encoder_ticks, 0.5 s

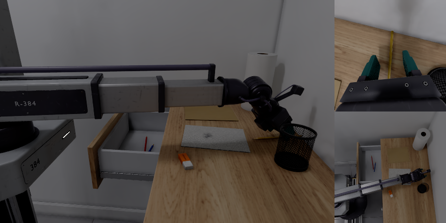R joints -11 137 137 11 -50 163, 820 183 192, 60 27 -76, 41 -91 0, 56. Torso joints 552. Base. Camera 514 -494 511, -7 93 -37, 100 8 1
1918,137,137,2172,1475,3904,56,552,0,0,2048

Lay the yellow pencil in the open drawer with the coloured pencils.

1909,144,144,2139,1418,3936,33,552,0,0,2048
